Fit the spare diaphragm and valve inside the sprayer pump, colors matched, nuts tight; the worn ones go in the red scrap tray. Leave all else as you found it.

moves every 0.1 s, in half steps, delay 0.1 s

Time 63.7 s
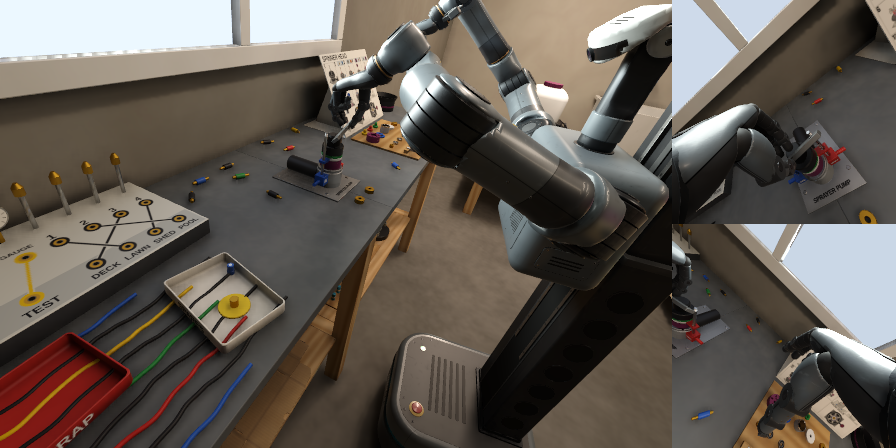C534 R555538520500600500405500531096t517487622i529606623m506607625r482607621e648541526 L516565456495600502590505456002t517464621i524445623m506446622r487458558e537529351

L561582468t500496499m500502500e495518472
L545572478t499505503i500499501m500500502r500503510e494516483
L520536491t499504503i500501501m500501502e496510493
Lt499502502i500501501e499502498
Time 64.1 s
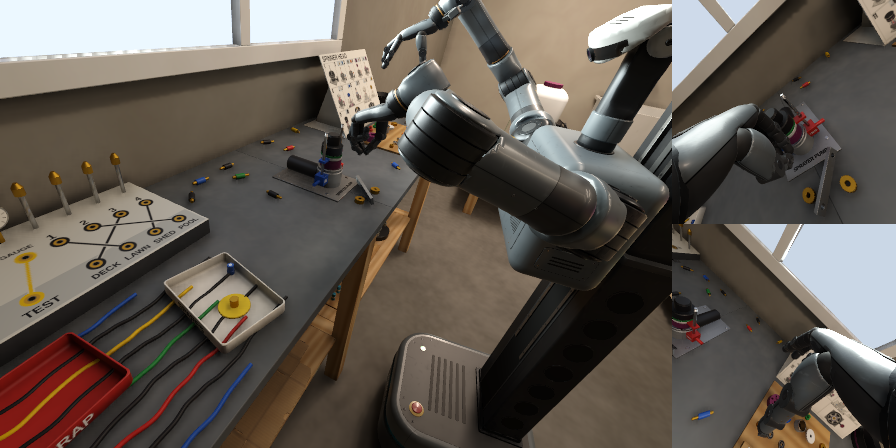C534 R555537520500600500405500531096t517487622i529606623m506607625r482607621e649540526 L527580450495600502590505456000t517463622i524447624m506447623r487459562e536533347

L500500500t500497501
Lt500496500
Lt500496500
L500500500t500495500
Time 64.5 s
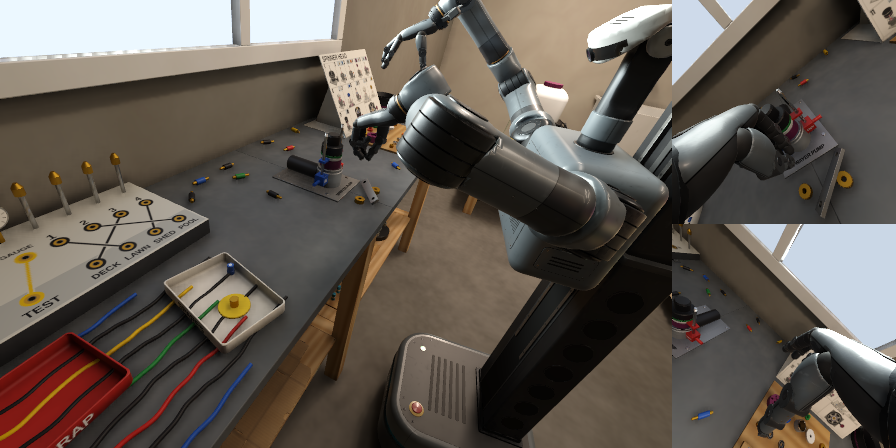C534 R555538520500600500405500531096t517487622i529606623m506607625r482607621e648541526 L527580450496600502590505456000t517462623i524448624m506448624r487460567e536533347

Lt501500500
L505494502499506503500t500506500i501494501m500493501
L515488506498512505500t500517500i502483501m500482501
L525494511496518508500t500522500i502477500m500476500
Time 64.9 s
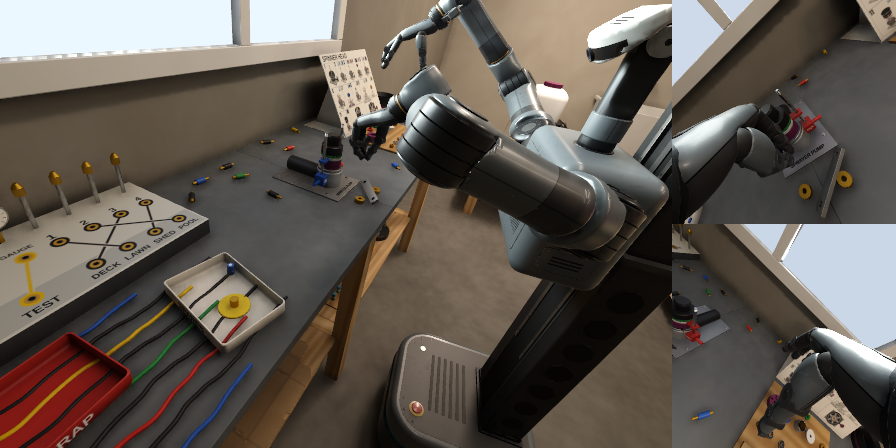C534 R555538520500600500405500531096t517487622i529606623m506607625r482607621e648541526 L528579451495600501588505453002t517464624i524445625m506445625r487460567e536532347

L530504513494524508500t500518500i502480500m500480500
L530514513493530511500
L528518514493532511500m500496500
L525522511493532511500
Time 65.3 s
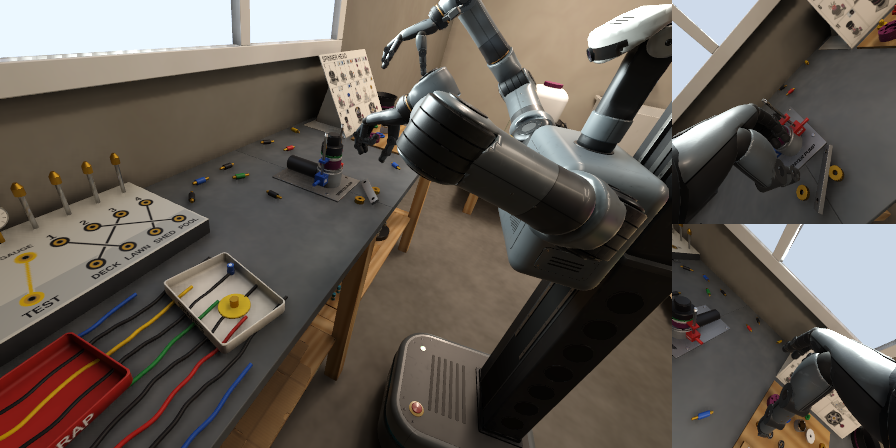C534 R555538520500600500405500531096t517487622i529606623m506607625r482607621e648541526 L534581453487599499577509437045t517483624i526423625m506422625r487460567e536533349

L524524509491532511500
L522524507491532511500
L520526508493532511500e498504501
L516530505493532511500
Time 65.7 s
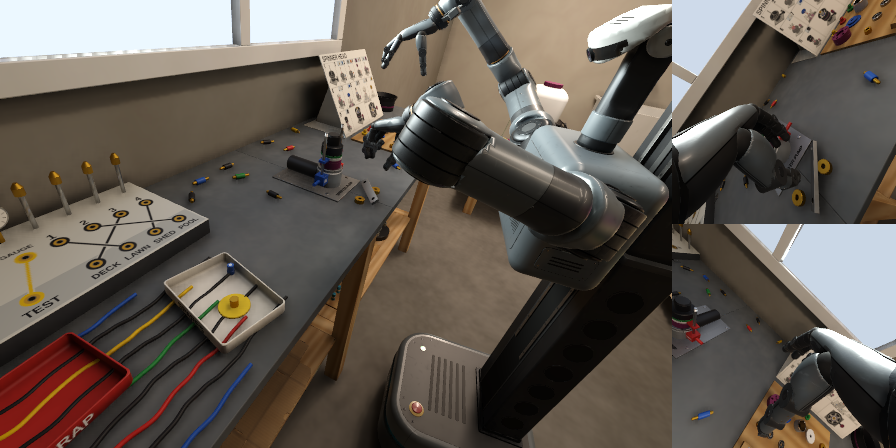C534 R555538520500600500405500531096t517487622i529606623m506607625r482607621e648541526 L539586455478597496559510420046t517484624i526422625m506422625r487460567e535534350

L514532504493530511500
L510534503495526510500
L507534502496522508500
L504530501498514505500
